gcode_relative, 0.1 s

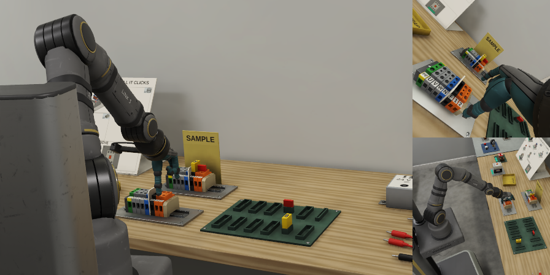R 566 26 86, 16 2 -99, 96 -24 15, 52, tips 13 -5 104, 13 83 105, 5 37 60. Base. Camera -842 -444 555, 94 25 -24, 24 -97 -7

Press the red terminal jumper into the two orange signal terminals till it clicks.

G91 G1 X0.0 Y0.4 Z0.2 A0.0 B0.0 C0.0 S51.0
M100 (thumb) 0.0 1.4 0.0
